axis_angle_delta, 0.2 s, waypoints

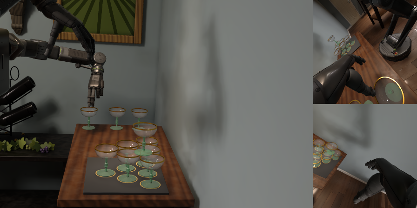R 372 -290 502, 0 0 -100, 100 0 0, 96, tips 15 -12 123, 21 106 124, 4 106 125, -13 107 122, -28 104 102. L 350 535 160, 0 0 -100, 0 100 0, 92, tips 15 6 125, 24 -102 126, 6 -101 126, -10 -41 66, -21 -39 59. Camera 559 -1388 641, 6 97 -24, 100 -4 6

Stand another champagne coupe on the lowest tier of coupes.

right position: 0.0 0.0 0.0; rotation: 0.87 0.49 0.08 0.1
left position: -1.2 3.7 -1.4; rotation: 0.62 0.14 -0.77 0.1; gripper: 9.6; thumb: 0.0 0.6 -0.2; index: 0.0 -0.4 -0.1; middle: 0.0 -0.6 -0.1; ring: 0.0 0.0 0.0; little: 0.0 0.0 0.0
